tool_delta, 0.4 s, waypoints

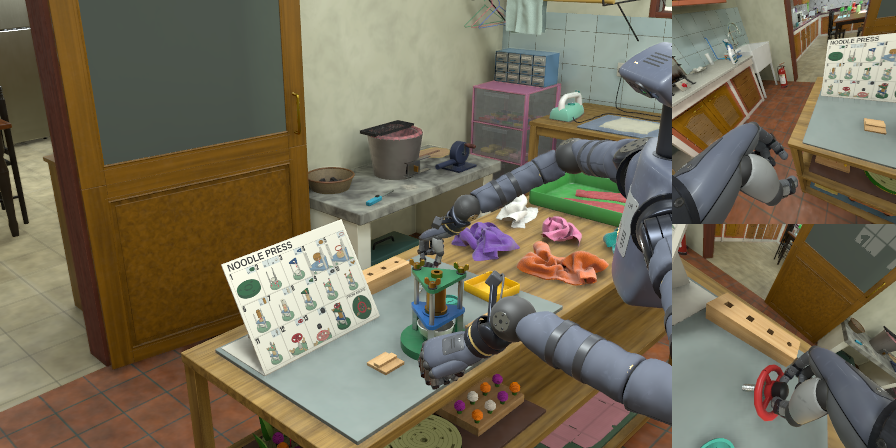R 243 890 1883, -5 100 -5, -66 0 75, 10, tips 15 30 124, 15 65 125, 7 44 64, -10 41 58, -21 40 52. L 168 743 1106, 4 91 42, 100 0 -9, 15, tips 15 -26 124, 15 -68 125, 7 -43 74, -10 -40 66, -22 -39 59. Base. Camera 978, -1 37 93, 100 3 0

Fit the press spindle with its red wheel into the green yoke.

R530500492500471500490t501510497i502491498m500501498r499501498l500500499 L500500500500500500501t500500500i500500500m500500500r500500500l500500500 B500500500
